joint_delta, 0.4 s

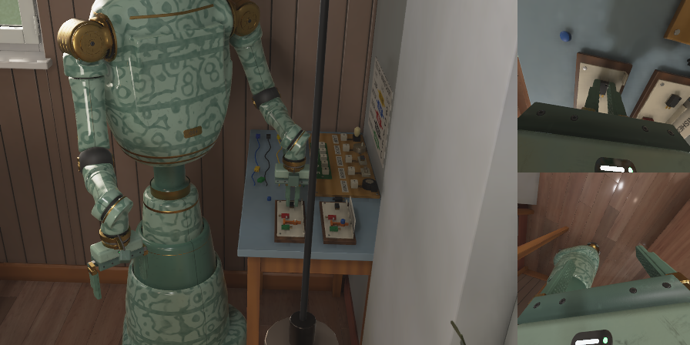R joints 9 4 17 94 138 125 119, 370 -361 62, 0 0 -100, 0 -100 0, 110. L joints -5 25 -19 107 56 -110 19, 293 252 32, 1 0 -100, 66 75 0, 14. Torso joints 464. Base. Camera 1459 -831 972, -69 56 -47, 62 78 2

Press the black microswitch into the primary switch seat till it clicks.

R501501498501498504500500 L500499497490494510495486 T499 B500500500
